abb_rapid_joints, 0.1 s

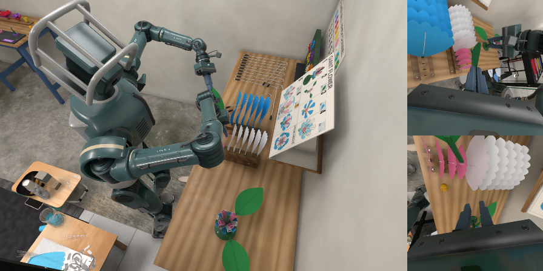R joints 103 8 -107 100 -98 85 9, 445 -6 1051, 32 -20 -93, 94 -8 34, 20. L joints 101 80 -104 112 -43 55 -23, 419 227 1125, 15 -78 -60, -67 -53 52, 1. Torso joints 487. Base. Camera 317 -602 1877, 4 59 -81, 99 -11 -3
T_ROB_R: MoveAbsJ [103.2,7.7,-106.9,100.0,-98.0,85.3,8.8], vmax, fine, tool0;
T_ROB_R: g_MoveTo 20.0;
T_ROB_L: MoveAbsJ [100.9,79.9,-104.1,111.9,-43.5,54.7,-23.5], vmax, fine, tool0;
T_ROB_L: g_MoveTo 1.2;
Set_torso [487.1];
Set_base [0.0,0.0,0.0];

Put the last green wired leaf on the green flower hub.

T_ROB_R: MoveAbsJ [105.4,4.6,-104.8,102.9,-102.6,83.2,9.2], vmax, fine, tool0;
T_ROB_L: MoveAbsJ [97.7,85.6,-104.9,118.7,-39.1,44.2,-16.7], vmax, fine, tool0;
T_ROB_L: g_MoveTo 0.2;
Set_base [-0.2,0.1,0.0];
